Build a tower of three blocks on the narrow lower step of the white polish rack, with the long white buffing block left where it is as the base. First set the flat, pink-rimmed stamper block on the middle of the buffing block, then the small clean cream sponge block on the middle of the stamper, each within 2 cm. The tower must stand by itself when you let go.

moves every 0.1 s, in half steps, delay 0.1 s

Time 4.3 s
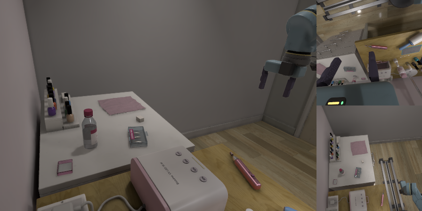C523 R602549392501600500548500412072e659498334

hold
B500498500
B500492500
B500484500
B500476500
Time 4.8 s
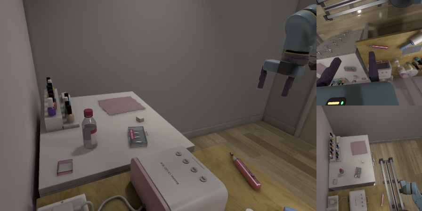C523 R600548395501600500548500412072e657498337

B500469500
B500461500
B500455500
B500450500
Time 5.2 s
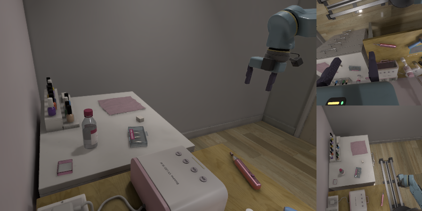C523 R593549407501600500548500412072e652498347

B500444500
B499441500
B499437500
B500434500
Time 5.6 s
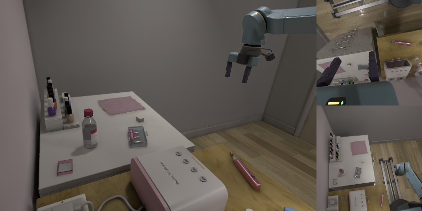C523 R582549429501600500548500412072e641498368

B500433500
B500433500
B500433500
B500433500
